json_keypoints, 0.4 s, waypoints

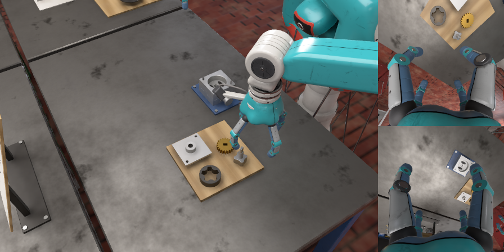R 487 -80 333, 0 0 -100, 0 100 0, 126, tips 0 -73 123, 72 0 123, 0 72 123, -72 0 123. L 408 360 217, -1 0 -100, 26 -97 0, 92, tips 0 54 124, 52 0 123, 0 -52 124, -52 0 124. Camera 626 788 800, -10 -64 -76, -98 21 -4
{"right": {"points": [487.1, -80.7, 452.6, 487.3, -153.5, 332.4, 487.2, -7.4, 332.7], "thumb": [0.0, -72.5, 123.2], "index": [72.4, 0.0, 123.3], "middle": [0.0, 72.4, 123.3], "ring": [-72.4, 0.0, 123.3]}, "left": {"points": [408.7, 360.0, 337.5, 422.6, 306.4, 217.2, 393.6, 414.5, 217.7], "thumb": [0.0, 53.8, 123.6], "index": [51.6, 0.0, 123.5], "middle": [0.0, -51.5, 123.5], "ring": [-51.5, 0.0, 123.5]}}

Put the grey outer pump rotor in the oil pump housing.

{"right": {"points": [488.3, -131.0, 452.7, 488.2, -204.0, 332.7, 488.2, -57.9, 332.7]}, "left": {"points": [476.6, 338.0, 265.9, 498.2, 292.4, 145.8, 455.5, 384.2, 146.0], "thumb": [0.0, 50.7, 122.7], "index": [50.5, 0.0, 123.0], "middle": [0.0, -50.5, 123.0], "ring": [-50.5, 0.0, 123.0]}}
